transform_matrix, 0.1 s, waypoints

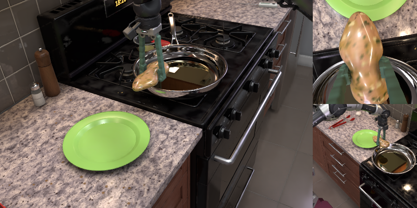R 692 -186 132, 0 0 -100, 100 3 0, 48. Camera 215 520 641, 45 -67 -59, -85 -52 -6
matrix: -0.033 0.999 0.002 0.692 0.999 0.033 -0.001 -0.186 -0.001 0.002 -1.000 0.132; gripper: 0.048

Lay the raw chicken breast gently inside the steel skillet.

matrix: -0.033 0.999 0.000 0.680 0.999 0.033 0.000 -0.264 0.000 0.000 -1.000 0.132; gripper: 0.046
